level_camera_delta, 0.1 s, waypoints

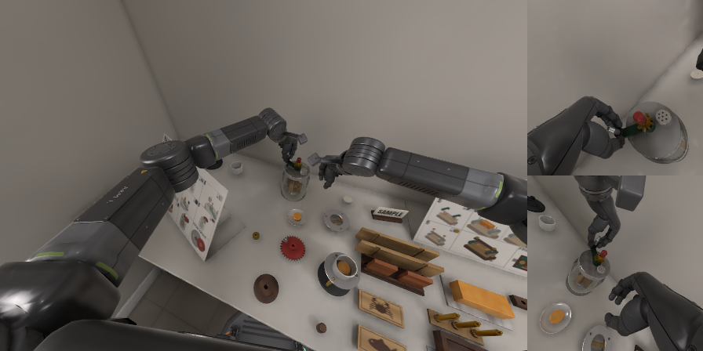R 211 449 405, 0 100 0, 4 0 100, 22, tips 15 28 124, 24 65 125, 6 66 125, -10 40 66, -21 39 59. L 98 469 560, 0 100 0, -60 0 -80, 12, tips 15 -32 124, 23 -59 125, 7 -59 126, -10 -43 56, -22 -42 51. Base. Head 7 46. Camera 650, 0 72 69, 100 0 0

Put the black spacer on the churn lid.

R500500500500501500501t500499500i500500500m500500500r500500500l500500500 L500506500500499501488t502486496i499508498m500507497r500500500l501500500 B500500500 E500499
